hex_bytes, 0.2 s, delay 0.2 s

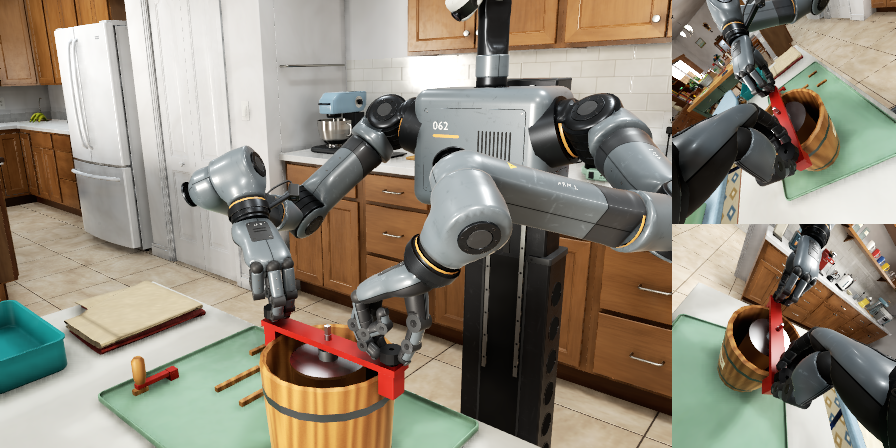R -101 343 795, 1 100 0, 39 0 -92, 21, tips 18 30 123, 25 64 124, 6 69 123, -13 41 58. L 61 340 643, -1 100 1, 80 1 -60, 22, tips 16 -28 123, 25 -68 124, 6 -65 123, -14 -43 56. Camera 576, -1 26 97, 100 3 0

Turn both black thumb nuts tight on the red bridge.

7FF7FC8017FD7E4A90EAE7EA6DA86680D86A81A80088D8277FF7EF8128007FD800800800801ECA800800800800800800800800800800800800
